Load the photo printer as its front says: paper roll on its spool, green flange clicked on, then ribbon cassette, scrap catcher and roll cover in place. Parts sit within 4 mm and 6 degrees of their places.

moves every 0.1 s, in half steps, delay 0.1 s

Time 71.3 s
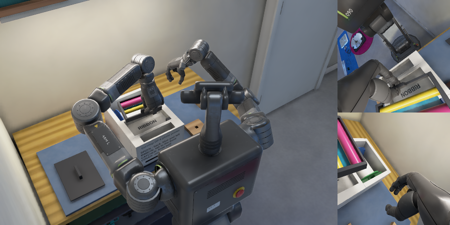C543 R509736558500600503417498555032t515523624i524571626m507570626r490540566l478539560e584738520 L482740507481592535448460576003t515466625i524449626m506446625r490457556l478458551e434694451

L514516498
hold
hold
hold
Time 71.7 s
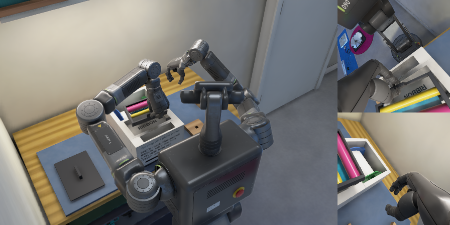C543 R509736557499600503416498555032t515523624i524571626m507570626r490540566l478539560e584738520 L484743507481591536448460575003t515466625i524449626m506446625r490457556l478458551e435695452

hold
hold
hold
L498498496
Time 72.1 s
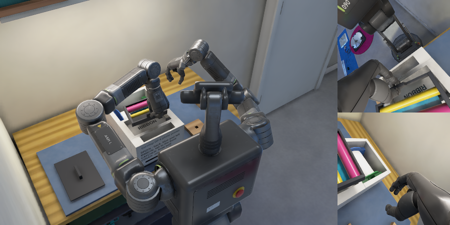C543 R509736557499600503416498555032t515523624i524571626m507570626r490540566l478539560e584738520 L483743507481591536448460575003t515466625i524449626m506446625r490457556l478458551e435695452

hold
hold
L498496496
hold
hold
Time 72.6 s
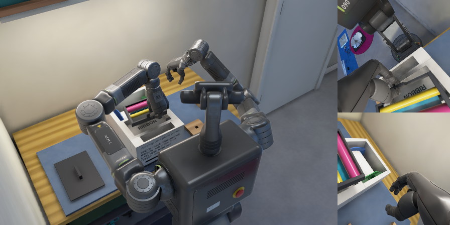C543 R509736557499600503416498555032t515523624i524571626m507570626r490540566l478539560e584738520 L483743507481591536448460575003t515466625i524449626m506446625r490457556l478458551e435696452

L502504496498494498500
L505512495496488497500
L505516495494486497500
L505516495494486497500
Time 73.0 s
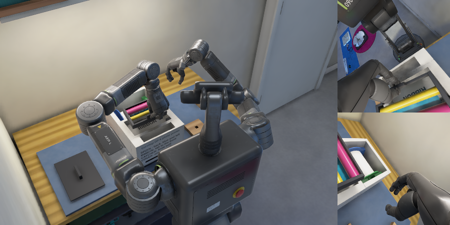C543 R509736557499600503416498555032t515523624i524571626m507570626r490540566l478539560e584738520 L484745507481593531442463573003t515466625i524449626m506446625r490457556l478458551e435697452

L503516496
L502518496500496500500t505474490i498507497m500504499
L500518496
L500516496
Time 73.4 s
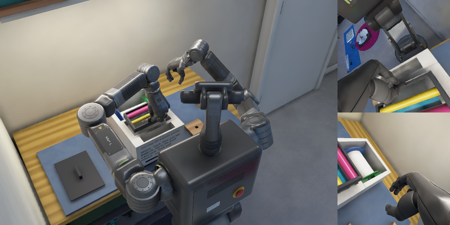C543 R509736557499600503417498555032t515523624i524571626m507570626r490540566l478539560e584738520 L484749506480594529439465571003t515466625i524449626m506446625r490457556l478458551e435700453

L498510496
L497502494
L495498491
L495500489
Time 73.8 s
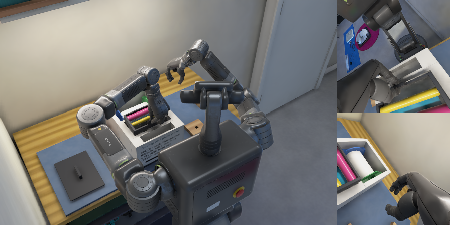C543 R509736557499600503416498555032t515523624i524571626m507570626r490540566l478539560e584738520 L484751506480594529439465571003t515466625i523449626m506446625r490457556l478458551e434701452

L499504492498500502500
L503508496495500505500
L504506498494500503500
L504502498494500501500e511498507
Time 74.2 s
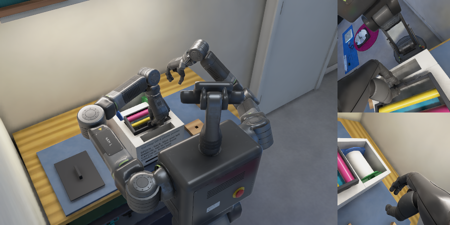C543 R509736557499600503416498555032t515523624i524571626m507570626r490540566l478539560e584738520 L484753505479594526440466572003t515466625i523449626m506446625r490457556l478458551e435702453

L500498500492500497500e513496508
L498498502489500493500
L497500504489500491500
L497504504489500493500
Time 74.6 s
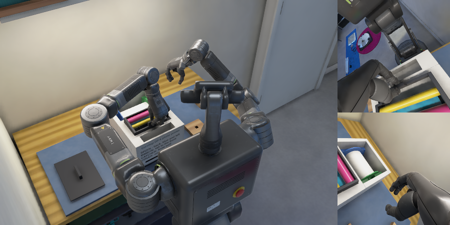C543 R509736557500600503416498555032t515523624i524571626m507570626r490540566l478539560e584738520 L484754506483597518438475575003t515466625i523449626m506446625r490457556l478458551e438703455

L497508504493500495500
L496514500496500497500
L498514498
L500512498
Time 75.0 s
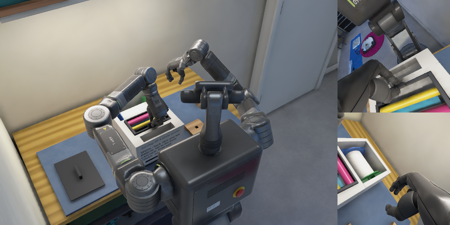C543 R509736557500600503417498555032t515523624i524571626m507570626r490540566l478539560e584738520 L484757507486598514437480575003t515466625i523449626m506446625r490457556l478458551e439706456

L500508498
L500504496
L500500496
hold
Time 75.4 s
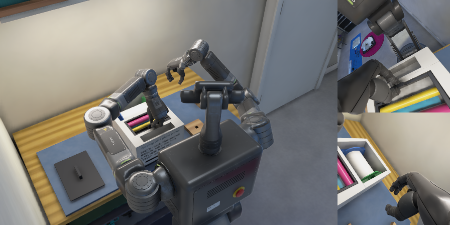C543 R509736557499600503416498555032t515523624i524571626m507570626r490540566l478539560e584738520 L484758507486598514438480575003t515466625i523449626m506446625r490457556l478458551e439706456

hold
Lt503487496i499503499m500502499
Lt499500500i500499500m500501500
Lt500501500m500499500
Lt500501500i500498501m500498500
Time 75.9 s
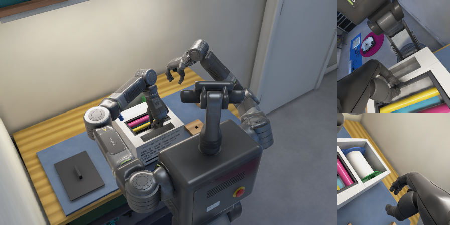C543 R509736557499600503416498555032t515523624i524571626m507570626r490540566l478539560e584738520 L484758507486598514438480575006t514468625i523449626m506446625r490457556l478458551e439706456

L498496498t501501499i500497501m500497500
Lt501501499i500495501m500496500
Lt501506499i500490499m500492500r500501504l500501502
Lt500504500i501485499m500493500r500501503l501502505
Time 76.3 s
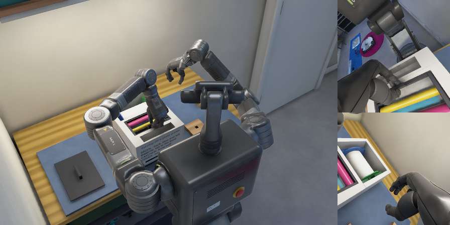C543 R509736557499600503416498555032t515523624i524571626m507570626r490540566l478539560e584738520 L484758507485598514438480575010t515469624i523446627m506442625r490457556l478459551e439706456

L500490496t500501500i500489498m500495500r500502507l500501504
L500480496t500498500i500495499r500501504
L500464496i500501500l500500502
L496454497500496500500r500500502
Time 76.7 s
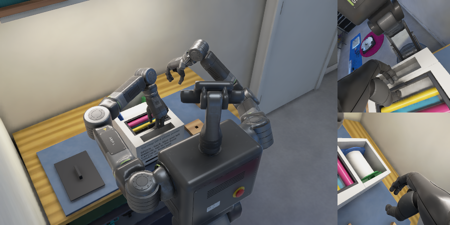C543 R509736557499600503416498555032t515523624i524571626m507570626r490540566l478539560e584738520 L484756507485598514438480575022t515472624i523434625m506436625r490459562l478460556e439705456

L478454499500484496500r500501503
L456462499499470494500r500500502l500500502e469484480
L436476500499464494500r500500502e458488469
L430488500499462494500
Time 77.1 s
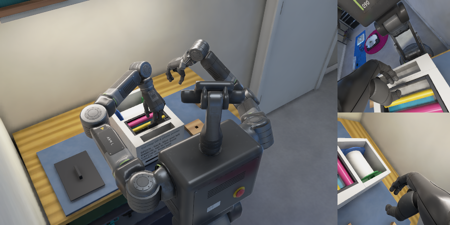C543 R509736557499600503417498555032t515523624i524571626m507570626r490540566l478539560e584738520 L478747507486598512427481566020t515471624i524435626m506436625r490460565l478460558e433701452

L430496500499462492500l501500501
L430502500501462492500
L430500502501464494500l501501501
L430500502501464494500
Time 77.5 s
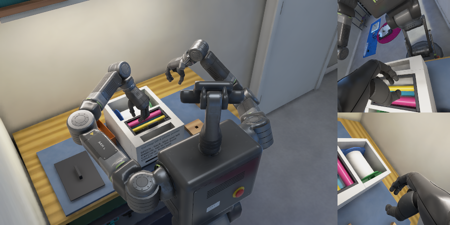C543 R508736557499600503417498555032t515523624i524571626m507570626r490540566l478539560e584738520 L461747508489599508409487540020t515471624i524436626m506436625r490460566l479461559e424703444

L428502505499462494500e473504473
L428502505499462494500e474502471
L430500506501464494500e479504478
L430500508501464492500e484508482
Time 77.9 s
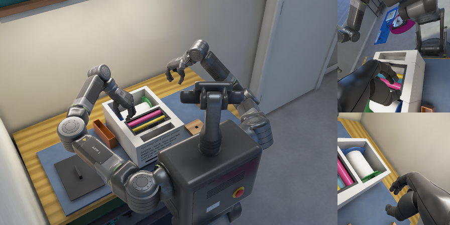C543 R509736557500600503417498555032t515523624i524571626m507570626r490540566l478539560e584738520 L448748509491599505402491517020t515471624i524436626m506436625r490460566l479461560e419704438

L431500510501464492500e486508484
L433504512499464494500e491506489
L436510518499462494500e496508497
L438514522501462494500e500512496
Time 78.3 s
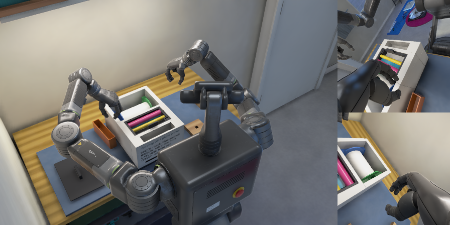C543 R508736557500600503417498555032t515523624i524571626m507570626r490540566l478539560e584738520 L432749512496600503401497487020t515471624i524436626m506436625r490460566l479461560e417706436

L444528523501462494500e502518502
L453538524501464494500e505522507
L461548527499464494500e510524513
L469550530499464494500
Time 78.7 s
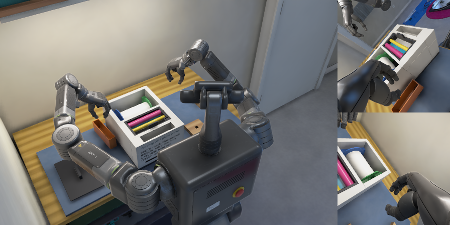C543 R508736557500600503416498555032t515523624i524571626m507570626r490540566l478539560e584738520 L422755517500600503407501464020t515471624i524436626m506436625r490460566l479461560e417710437

L477552529501464494500
L483552524502466496500
L488538518502474498500
L495524511502484498500
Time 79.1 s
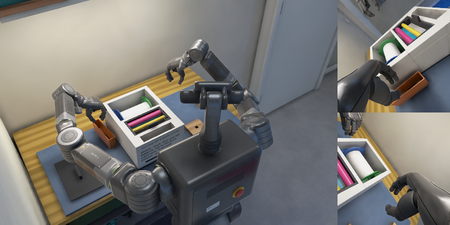C543 R508736557500600503416498555032t515523624i524571626m507570626r490540566l478539560e584738520 L418767523504600503419504442020t515471624i524436626m506436625r490460566l479461560e419716438

L498510504502492498500
hold
hold
hold
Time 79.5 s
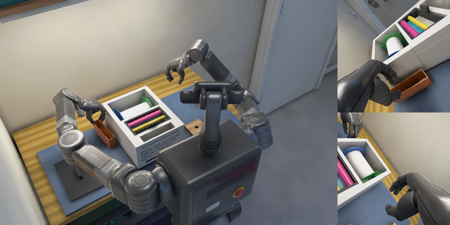C543 R508736557500600503416498555032t515523624i524571626m507570626r490540566l478539560e584738520 L417769524505600504422506438020t515471624i524436626m506436625r490460566l479461560e419717438

hold
L502506496t500498500i500502500m500502500
L502516498t500495499i500503499m500502499
L502530498t500498500i500502500m500501500
L502540498t500495499i500502499m500502499l500500499
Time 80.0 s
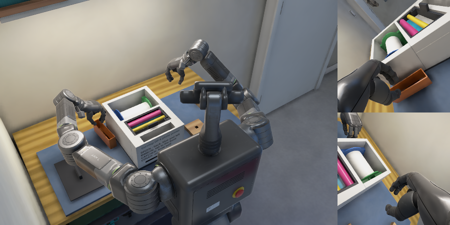C543 R508736557500600503416498555032t515523624i524571626m507570626r490540566l478539560e584738520 L417773525505600504422506438015t515468624i524438625m506438625r490460566l479461560e420719438

L502544496t500502500i500499500m500499500l500499500
L502544498t500501500i500499500m500500501l500499500
L502540498i500499501l500500501
L500534498
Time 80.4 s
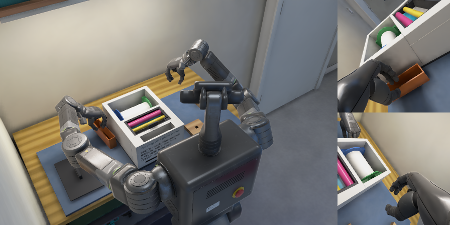C543 R508736557500600503416498555032t515523624i524571626m507570626r490540566l478539560e584738520 L417782524505600504422506438016t515468624i524437625m506437626r490460566l479460560e422724440

L502524498
L502514496
hold
L500500496
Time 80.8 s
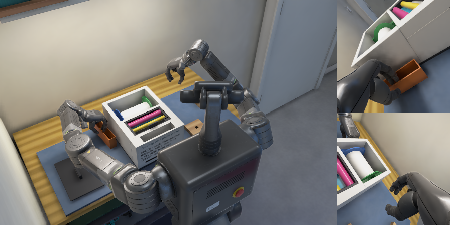C543 R508736557500600503416498555032t515523624i524571626m507570626r490540566l478539560e584738520 L417786524505600504422506438016t515468624i524437626m506438626r490460566l479461560e423726440

hold
hold
hold
hold
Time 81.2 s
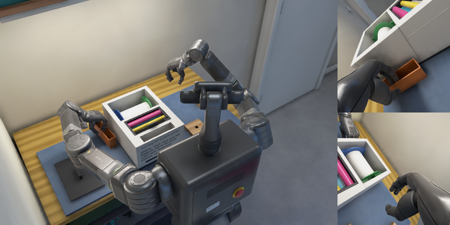C543 R508736557500600503416498555032t515523624i524571626m507570626r490540566l478539560e584738520 L417786524505600504422506438016t515468624i524437626m506438626r490460566l479461560e423726441

L504496498
hold
hold
hold
L502500496t500499501i500504500m500504500
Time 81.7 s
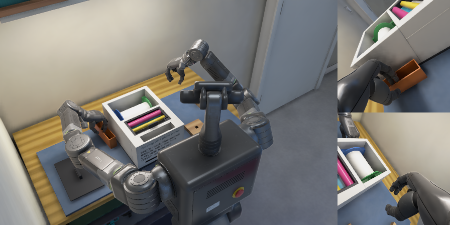C543 R508736557500600503416498555032t515523624i524571626m507570626r490540566l478539560e584738520 L418786524505600504422506438016t515468624i524438626m506438626r490460566l479461560e423726441

Lt500496501i500506500m500506500
Li500506499m500506499
Lt500494500i500506500m500506500
Lt500494500i500505500m500506500
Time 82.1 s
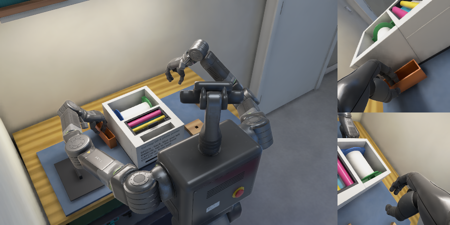C543 R508736557500600503416498555032t515523624i524571626m507570626r490540566l478539560e584738520 L418786524505600504422506438005t515464625i524444625m506444626r490460566l479461560e423726440

Lt500494500i500505500m500505500
Lt500497499i500502499m500502499
Lt501490496i499504498m500504497r500500499l500500498
Lt502483493i498507497m499508495r500500497
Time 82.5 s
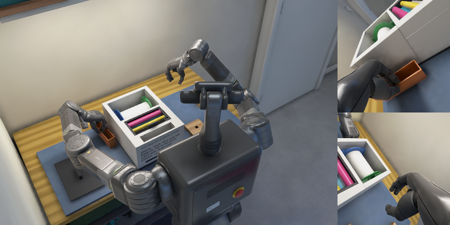C543 R508736557500600503416498555032t515523624i524571626m507570626r490540566l478539560e584738520 L418786524505600504422506438000t515461625i524447625m507447626r490460566l479461560e423726440

Lt502479491i497509496m499510494l501500497
L502498498t502481492i498510496r500500497
L502496498t502481492i498510496m499510495r500500497l501499497
L502488498r500500497
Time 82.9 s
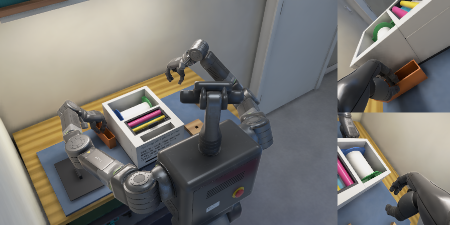C543 R508736557500600503416498555032t515523624i524571626m507570626r490540566l478539560e584738520 L418786524505600504422506438000t515460624i524447625m507447625r490460561l479460556e423726440

L500476496r500500497l500500498
L498458496r500500497l500500498
L497440494e485466494
L489420491r500499498l500499498e483454490
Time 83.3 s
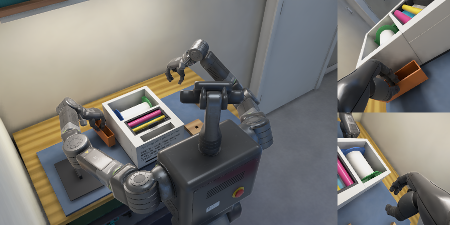C543 R508736557500600503416498555032t515523624i524571626m507570626r490540566l478539560e584738520 L417779524505600504422506438000t515460624i524447625m506447625r491460559l479460553e421722439

L478406485
L472396481
L472390481r499499499l500499499
L488390485500494500500
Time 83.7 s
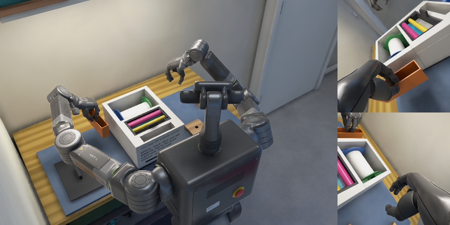C543 R508736557500600503416498555032t515523624i524571626m507570626r490540566l478539560e584738520 L412758521505600504422506438000t515460624i524447625m506447625r490459557l479459552e417712436

L511394493500486500500e481448474
L536406500502474498500r500499499e473454463
L555418505503466496500e475464457
L568428510505462495500e479462462
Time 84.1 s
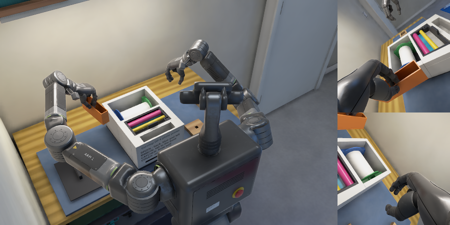C543 R508736557500600503416498555032t515523624i524571626m507570626r490540566l478539560e584738520 L418739521505600506434507426000t515460624i524447625m506447625r490458556l478458551e412702428

L574434515507462495500
L579444517505462495500
L581448517505462495500
L586452514505460495500
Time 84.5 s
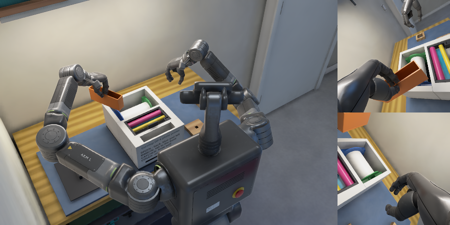C543 R508736557500600503416498555032t515523624i524571626m507570626r490540566l478539560e584738520 L433727526505599511457512411000t515460624i524447625m506447625r490458556l478458551e410694423

L590458509505460495500
L593466501505462495500e521436504
L594476491505462495500
L594488477505462495500
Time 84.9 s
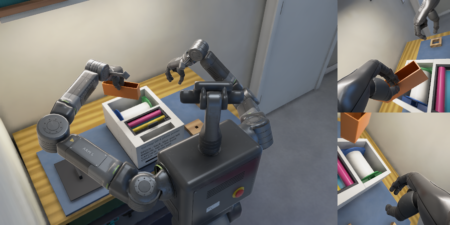C543 R508736557500600503416498555032t515523624i524571626m507570626r490540566l478539560e584738520 L453720527503599517483517403000t515460624i524447625m506447625r490458556l478458551e414681423

L590502463505460495500
L587512451505460495500
L578520446505460495500
L571528439505460495500
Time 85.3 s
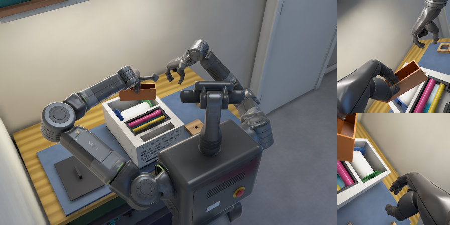C543 R509736557500600503416498555032t515523624i524571626m507570626r490540566l478539560e584738520 L472723517500598522515521403000t515460624i524447625m506447625r490458556l478458551e420672425

L567534436505460495500e538474530
L560538432503462496500e545476537
L556542431503462496500e550482544
L552542429503462496500e555490552
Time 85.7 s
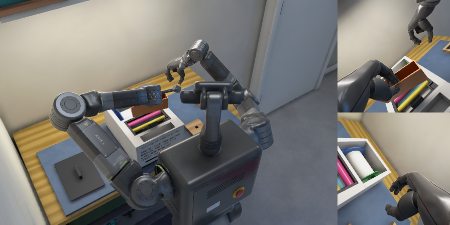C543 R509736557500600503416498555032t515523624i524571626m507570626r490540566l478539560e584738520 L484730505496597524538524411000t515460624i524447625m506447625r490458556l478458551e428667432

L544542434503464496500e557496554
L532532448504474498500e547498543
L520522465502486498500
L508510481
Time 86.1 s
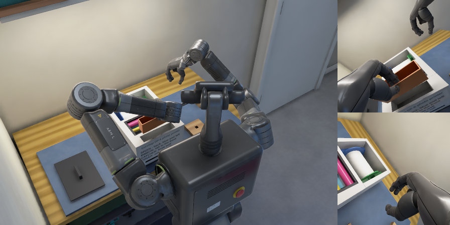C543 R509736557499600503416498555032t515523624i524571626m507570626r490540566l478539560e584738520 L491738494493596527554526420000t515460624i524447625m506447625r490458556l478458551e437667441

L501502492
L500498496498500500500
hold
hold
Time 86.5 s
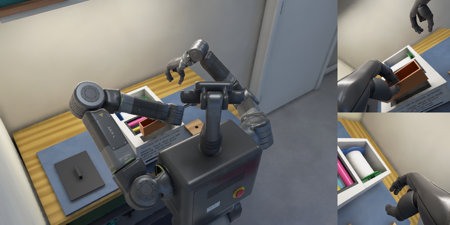C543 R508736557500600503416498555032t515523624i524571626m507570626r490540566l478539560e584738520 L491738493494596525555525420000t515460624i524447625m506447625r490458556l478458551e438667442

L500506498502498502500
L500514496
L500518496504498503500
L498516496
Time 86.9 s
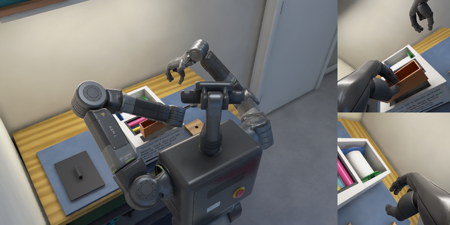C543 R509736557499600503416498555032t515523624i524571626m507570626r490540566l478539560e584738520 L491741493492596527555527421000t515460624i524447625m506447625r490458556l478458551e439668444

L500518498502500502500
L500520496
L500516496
L498512496
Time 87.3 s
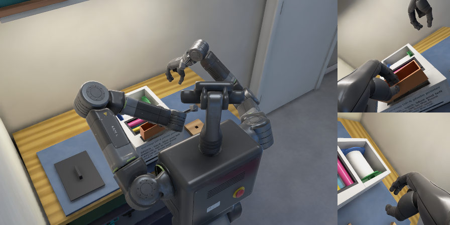C543 R509736557500600503417498555032t515523624i524571626m507570626r490540566l478539560e584738520 L491745493491596528555528421000t515460624i524447625m506447625r490458556l478458551e440671446

L499506494
L503502492
L503500492
hold
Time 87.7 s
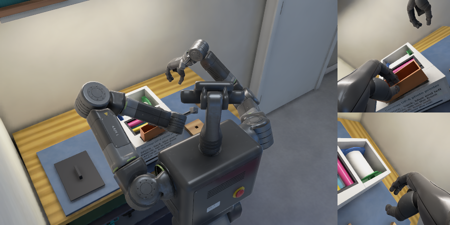C543 R509736557499600503416498555032t515523624i524571626m507570626r490540566l478539560e584738520 L491746493491596528555528421000t515460624i524447625m506447625r490458556l478458551e441671447

L498502496498500498500
L494504499493500495500
L490504503491500493500e482500488
L489504505489502493500
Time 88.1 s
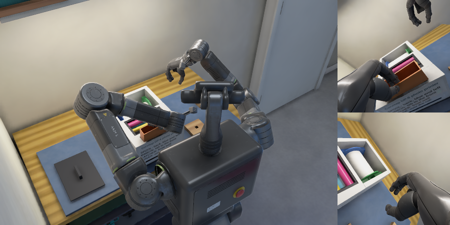C543 R509736557499600503416498555032t515523624i524571626m507570626r490540566l478539560e584738520 L490747493494597523556522420000t515460624i524447625m506447625r490458556l478458551e439672445

L493508505487502495500
L497514508484502498500
L501524510484500502500
L503532510486500504500
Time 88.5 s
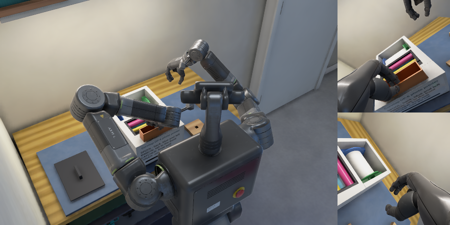C543 R509736557499600503416498555032t515523624i524571626m507570626r490540566l478539560e584738520 L490751495496599513555514418000t515460624i524447625m506447625r490458556l478458551e437674446

L502534504491500505500
L502530500
L500522496
L500512498
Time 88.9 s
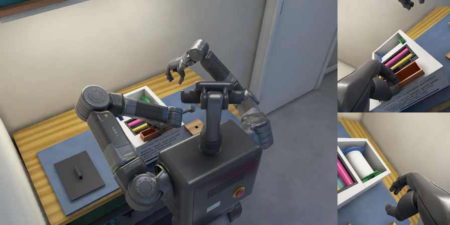C543 R509736557500600503417498555032t515523624i524571626m507570626r490540566l478539560e584738520 L490757495493599509555511417000t515460624i524447625m506447625r490458556l478458551e439678449

L502506498
hold
hold
L502500496t501491497i499505498m499506497
L503498494t501500500i500501500m500501500
